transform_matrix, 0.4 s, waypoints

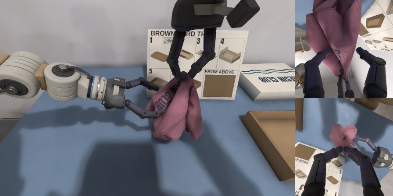R 353 -85 1079, -7 -2 -100, -31 95 0, 0, tips 0 -10 144, 0 7 144. L 378 -26 976, 14 -91 -38, 98 9 16, 67, tips 0 42 146, 0 -42 146. Base. Head 0 45. Camera 117 1 1244, 70 0 -71, 0 -100 0
right matrix: -0.947 -0.315 -0.069 0.353 -0.314 0.949 -0.024 -0.085 0.073 -0.001 -0.997 1.079; gripper: 0.000; thumb: 0.000 -0.010 0.144; index: 0.000 0.007 0.144
left matrix: 0.118 0.983 0.144 0.378 0.396 0.086 -0.914 -0.026 -0.911 0.165 -0.379 0.976; gripper: 0.067; thumb: 0.000 0.042 0.146; index: 0.000 -0.042 0.146
base: 0.000 0.000 0.000
head: 0.002 0.786

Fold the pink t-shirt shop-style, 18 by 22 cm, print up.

right matrix: -0.947 -0.314 -0.069 0.353 -0.313 0.949 -0.024 -0.085 0.073 -0.001 -0.997 1.079; thumb: 0.000 0.017 0.127; index: 0.000 -0.031 0.116
left gripper: 0.056; thumb: 0.000 0.038 0.146; index: 0.000 -0.037 0.146
